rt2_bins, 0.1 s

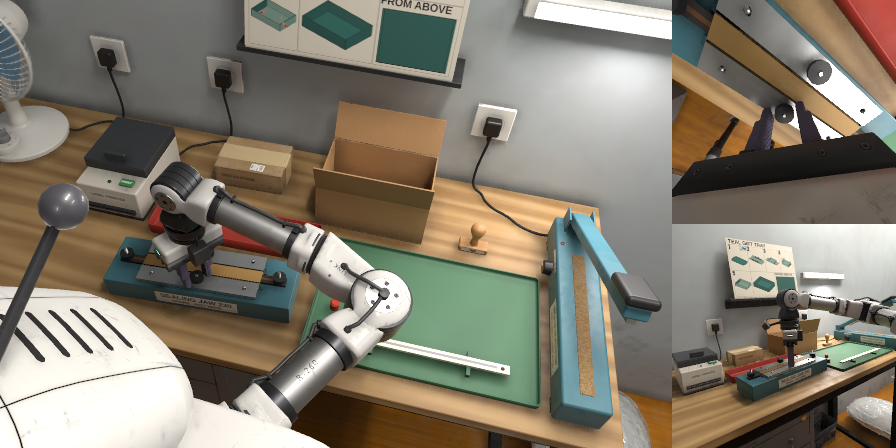R 626 158 83, -1 0 -100, 82 -57 -1, 32. Base. Camera 58 -219 945, 66 14 -74, 26 -97 5

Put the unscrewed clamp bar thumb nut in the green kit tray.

0 128 128 128 128 128 88 167 128 128 128
